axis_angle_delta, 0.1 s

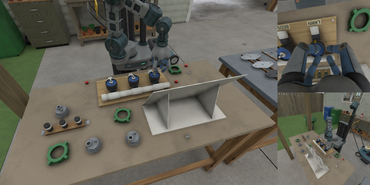R 368 141 112, 0 0 -100, 79 61 0, 34, tips 0 -27 158, 25 0 157, 0 26 157, -26 0 157. Base. Camera 1035 -173 647, -67 18 -72, 27 96 -1

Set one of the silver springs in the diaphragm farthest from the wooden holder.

position: -0.5 4.8 -0.1; rotation: -0.64 0.77 0.01 0.1; gripper: 3.5; thumb: 0.0 0.0 0.0; index: 0.1 0.0 -0.1; middle: 0.0 0.1 0.0; ring: 0.0 0.0 0.0
base: 0.0 0.0 0.0
